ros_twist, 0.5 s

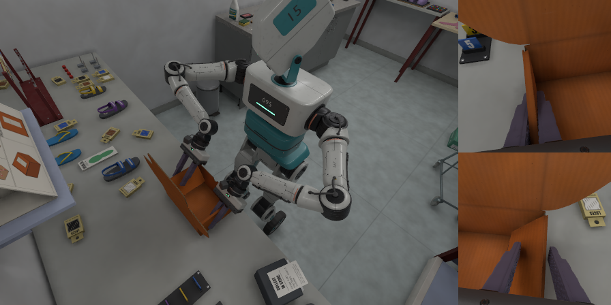R 531 -83 901, 64 3 -77, -3 -100 -7, 46. L 545 140 855, 67 -1 -74, -2 -100 -1, 9. Base. Camera 777 431 1730, -47 -45 -76, -74 67 6

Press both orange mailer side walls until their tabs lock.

right_twist: {linear: {x: -0.003, y: 0.023, z: 0.091}, angular: {x: 0.15, y: -0.08, z: 0.05}}
right_gripper: {position: 0.046}
left_twist: {linear: {x: 0.008, y: 0.009, z: -0.006}, angular: {x: 0.02, y: 0.01, z: 0.06}}
left_gripper: {position: 0.000}
cmd_vel: {linear: {x: 0.000, y: 0.000}, angular: {z: 0.001}}
